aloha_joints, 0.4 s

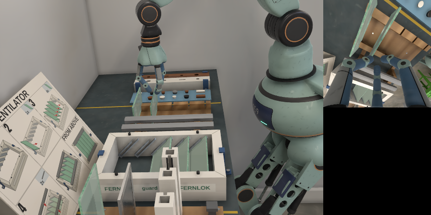R joints 3 17 111 1 43 -165, 434 -22 135, 1 1 -100, -95 32 -1, 20, tips 0 -18 147, 16 9 147, -16 9 147. Torso joints 265. Base. Camera 617 1056 586, -17 -89 -43, -97 22 -8
[0.054, 0.297, 1.941, 0.020, 0.746, -2.885, 0.14, 0.000, -0.018, 0.147, 0.016, 0.009, 0.147, -0.016, 0.009, 0.147, 0.265, 0.000, 0.000, 0.000]

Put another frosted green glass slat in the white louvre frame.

[0.136, 0.343, 1.928, 0.026, 0.733, -2.973, 0.14, 0.000, -0.018, 0.147, 0.016, 0.009, 0.147, -0.016, 0.009, 0.147, 0.265, 0.000, 0.000, 0.000]
